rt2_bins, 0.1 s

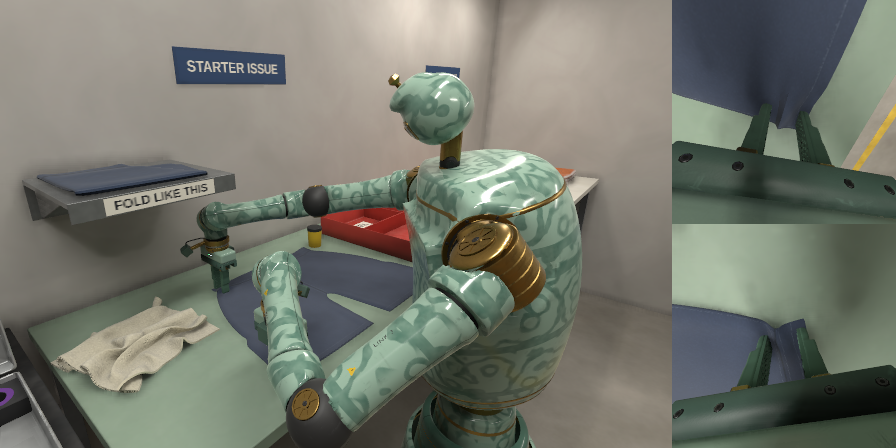R 667 -264 15, 1 0 -100, 76 -65 1, 31. L 437 78 14, 0 0 -100, -76 65 0, 30. Base. Camera 310 753 554, 2 -95 -32, -100 -2 -1

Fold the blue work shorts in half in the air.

0 127 129 128 128 128 128 192 129 128 128 128 128 128 193 128 128 128
